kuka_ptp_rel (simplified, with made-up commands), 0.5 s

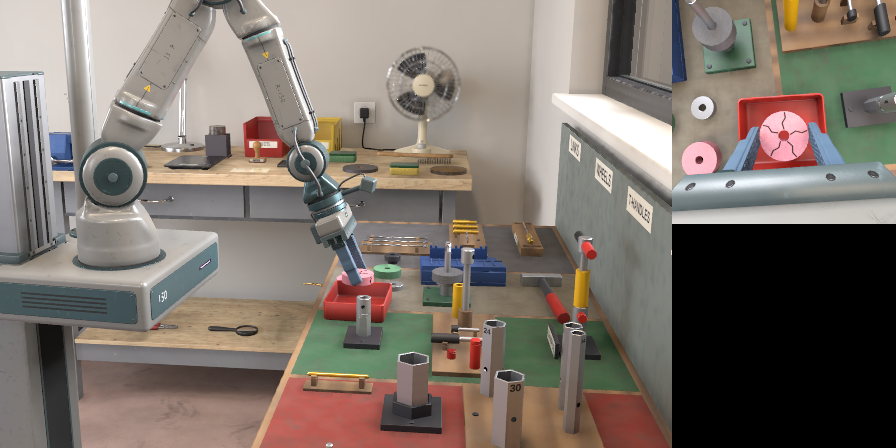R joints -26 25 -12 136 8 -3 5, 483 95 75, 40 2 -91, 5 -100 0, 58. Torso joints 563. Base. Camera 755 -1314 522, -21 95 -24, 98 22 0

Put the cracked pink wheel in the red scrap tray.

PTP_REL {A1 3.38, A2 7.88, A3 4.20, A4 0.03, A5 -0.73, A6 -8.63, A7 1.00}
GRIP(48.0)
